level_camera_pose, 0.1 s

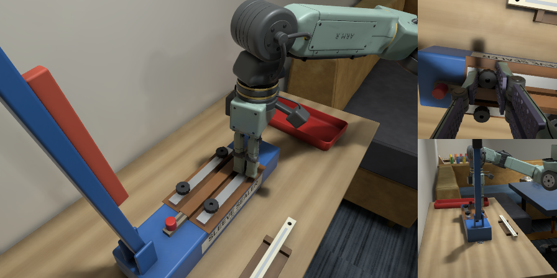R 72 368 383, 0 100 0, -50 0 -87, 24. Base. Camera 461, -1 63 77, 100 2 0
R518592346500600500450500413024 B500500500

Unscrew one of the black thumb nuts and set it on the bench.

R518592346500600500498500400016
